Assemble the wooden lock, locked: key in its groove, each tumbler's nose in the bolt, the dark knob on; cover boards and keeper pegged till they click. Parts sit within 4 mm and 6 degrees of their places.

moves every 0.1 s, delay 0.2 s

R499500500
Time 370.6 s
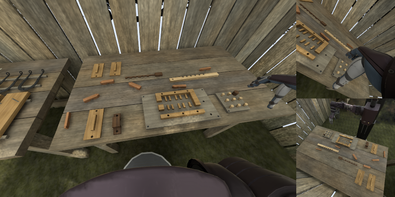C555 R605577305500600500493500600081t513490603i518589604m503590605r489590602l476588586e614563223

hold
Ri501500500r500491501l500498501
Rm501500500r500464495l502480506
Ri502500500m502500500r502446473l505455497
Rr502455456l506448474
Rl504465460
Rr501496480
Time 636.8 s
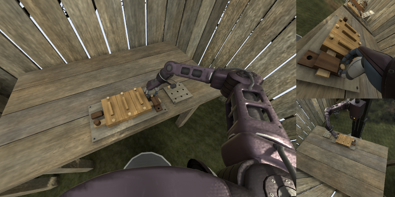C555 R506624341500600500401500485027t513520604i520560605m505560605r492534554l482533549e576564305

Rt500503500i500495500m500496500
Rt500504500
Rm500496500
Rt500503500i500495500m500496500
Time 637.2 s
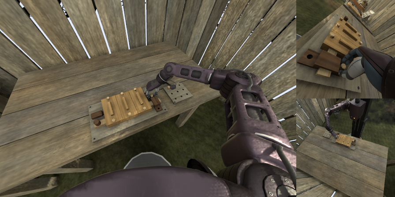C555 R506625341500600500401500485023t513522604i520557605m505558605r492534555l482533550e576565305

Rt500503500i500495500m500496500
Ri500495500m500496500
Rt500503500m500496500
Rt500499500i500500499m500496500
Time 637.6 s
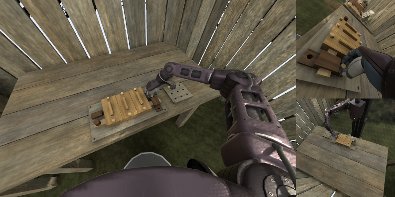C555 R506625341500600500401500485015t513525604i520552606m505553605r492534555l482533550e576565305

Rt500504499i499497499m500499499
Rt500506499i499496499r500500498l501500498
Rt500505499
R500499500r500500497
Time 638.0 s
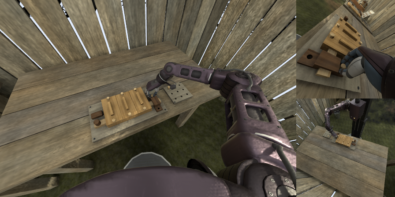C555 R506625341500600500401500485013t513525604i520551605m505550605r492534555l482533550e576565305

R501499502m500499500l500500498
Rr500500498
Rr500501498
hold
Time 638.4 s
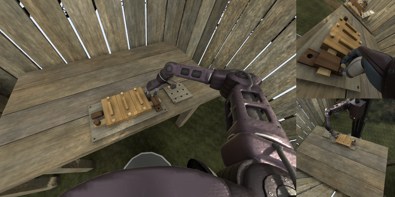C555 R506624342500600500401500485012t513526604i520551606m505551605r492534552l482533547e576565305

hold
hold
hold
R500501500t501504499l500501499
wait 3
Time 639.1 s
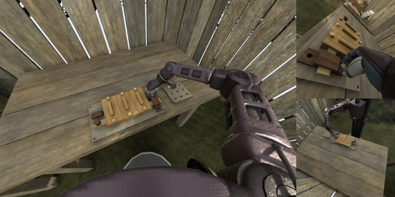C555 R506624342500600500401500485012t513526604i520551606m505551605r492535551l482533546e576565305

R500503499t501509497i499493498m500497499
R501505499t502516494i498490496m500493497r500500499
Rt502520492i498487495m499491496r500501498l500500498
hold
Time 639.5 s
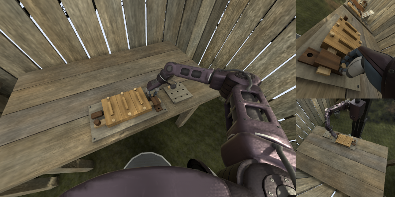C555 R506625342500600500401500485011t513527604i520551606m505550605r492535551l482534546e576565305

R500503500r500500498
Rt503519493i497487495m500493497r500501498l500501499
Ri496486495m501496498
Rt501509497i498493498m500498499
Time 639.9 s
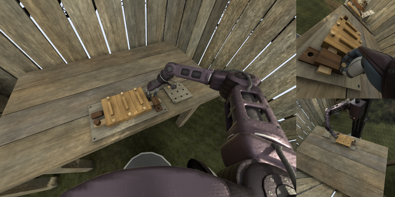C555 R507625342500600500401500485007t513529603i521551605m504547603r492535548l482534544e576566305

Rt500499500i501500500m499500500r500499501l500499501
Rt500497500i501502500m499502500r500499501
Rt500496500i500504500m500504500
Rt500496500m500504500
Rt500498500m500503500
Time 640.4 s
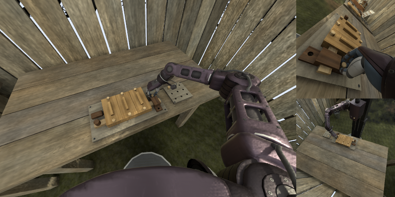C555 R507626342500600500401500485011t513527603i522554606m503548603r492535548l481534544e576566305

hold
Rt500499501i500501500m501503501r500500502l500500501
R499499499t500498501i499501500m501504502
Rr500499505l501499504
R498493499m501503501l501499504
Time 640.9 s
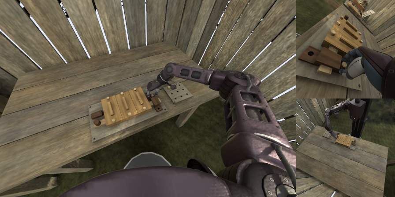C555 R507626342500600500401500485017t513525604i521556606m504552604r492535549l481534544e576566305

R497483500t500499500r500499504
R497480500t500505500i499493499m501495500r500499503l500500503
R498487500m500495500
R499495499i500493500m500495500l500500501
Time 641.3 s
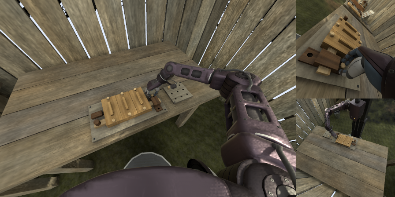C555 R506623342500600500401500485021t512523604i520557606m505556605r492534554l482533548e576565305

R499498499t500504500i500495500m500494500
Rt500504500i500495500
Rt500504500i500494500m500494500
R499500499t500504500i500495500m500494500
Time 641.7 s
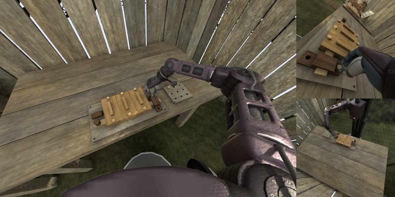C555 R506620342500600500401500485009t513528604i520550606m505550606r492533556l482533550e576563305

R499501499t500504500i500495500
R499504499t500504500e499499501
R499508499t500504500
R499511499t500504499i499497499m500497499r500500499
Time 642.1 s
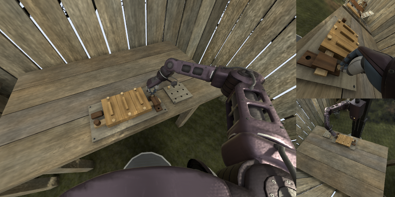C555 R506620342500600500401500485000t513533604i520544606m505543606r492533556l482533550e576563305

R499512499t501509497i498494498m499493497r500500498l500500498
R500516499t501508497m499494498
R500520499r500500498l501500498
R500518499i499495498r500500498l501501498
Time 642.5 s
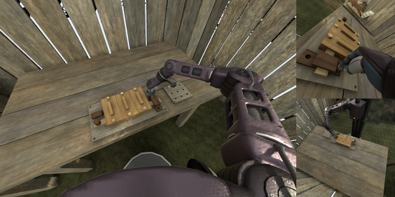C555 R506622343500600500401500485000t512534605i520543606m505541605r492533555l482533550e576564306

hold
R501516499
Rr499501499l500500499
hold
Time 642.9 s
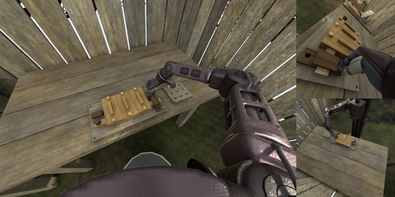C555 R505624344500600501401500485000t512533605i520541605m505539605r492533552l483534547e575565307

R501513499
R502501499
R504485500
R514470507500503500500m500497498e512482496
R525461515500507500500t501507498i499500500m500499499l500500501
R538472523500510500500t501502499i501505501m501504499r500500501
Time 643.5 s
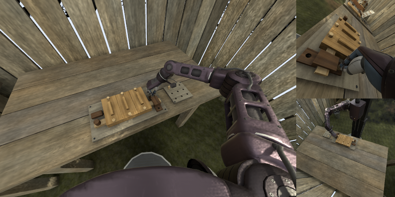C555 R506622343501600500401501485000t512534604i519539604m505540605r491534551l482534546e576564305

R545488529500512500500t501492500i502513502m501513500r500500502l500499502
R549501532500513500500t501486500i501515500m500518500r500499503l501499502
R547506531500512500500t500486500i502517500m500516500l501499502e507503494
R535515523500509500500i500514499m500509500r500500502e501505498
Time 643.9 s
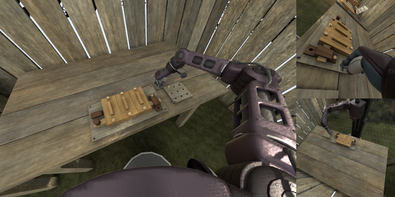C555 R519611351500600500400500497000t512533604i520542605m505544605r491534552l482533547e582558303

R521521514500506499500i500508499l500500501
R509517505
R502507501
hold
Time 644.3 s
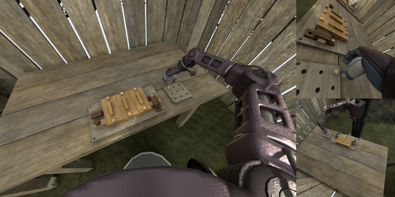C555 R534617361500600499400500510027t512520604i521560606m506559605r491534555l482532549e582561302

R499499499501500500500
hold
hold
R498508499t500502500m500499500
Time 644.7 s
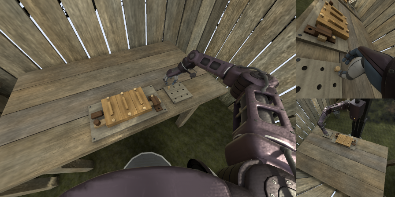C555 R535619361500600500401500511028t512519604i520560605m506559605r491534555l482533550e582562302

R498517498t501505500i499498500m500498500r500500499l500501499
R498522498t500502500i499500500m499500500r500500501l500500501
R499519499t500504500i500498500m500498500r500500499l500500499
R499512499t500501500i501500500m500499500r500500501l500500501
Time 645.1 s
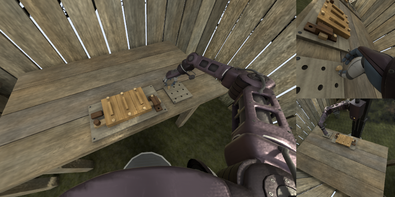C555 R535623361500600500401500511024t513522604i520559605m506558605r491534555l482533549e582564302

Rt500503500i500498500m500498500r500500498l501500499
Rt500501500i500499500r500500501l501500501
Rt500504500i500496500m500496500
Ri500496500m500496500r500500501
